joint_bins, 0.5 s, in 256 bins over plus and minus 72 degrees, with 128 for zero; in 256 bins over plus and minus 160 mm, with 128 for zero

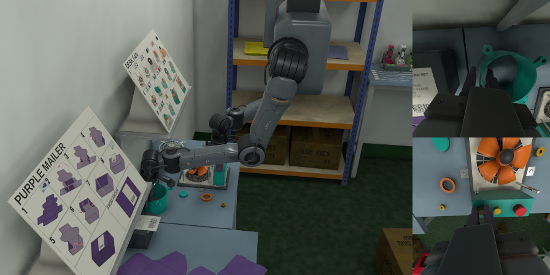R joints -3 4 -50 100 0 -95 41, 274 34 98, 0 0 -100, 16 -99 0, 15. L joints 12 -3 9 76 0 -76 -21, 536 266 62, 20 -5 -98, -23 -97 1, 25. Torso joints 601. Base. Camera 101 1527 1134, 13 -85 -51, -99 -15 0

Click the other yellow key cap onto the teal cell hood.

128 128 128 128 128 128 128 94 128 128 128 127 128 129 128 67 128 128 128 128
